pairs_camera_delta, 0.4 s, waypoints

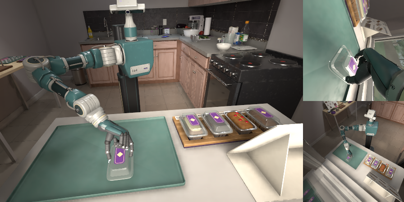R -117 201 584, 10 99 -8, 99 -9 7, 44, tips 15 7 125, 15 87 125, 6 44 69, -10 40 61, -21 40 55. Base. Camera 516, -4 -87 -49

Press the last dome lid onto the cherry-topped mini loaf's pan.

position x=+40 y=-74 z=-22 rotation rx=+0.1 ry=+0.0 rz=+0.0 grip=-16 thumb thumb_x=+0 thumb_y=+7 thumb_z=+0 index index_x=+0 index_y=-6 index_z=+0 middle middle_x=+0 middle_y=+0 middle_z=-4 ring ring_x=+0 ring_y=+1 ring_z=-2 little little_x=+0 little_y=+1 little_z=-2 | base forward=+0 left=+0 turn_left=+0.0
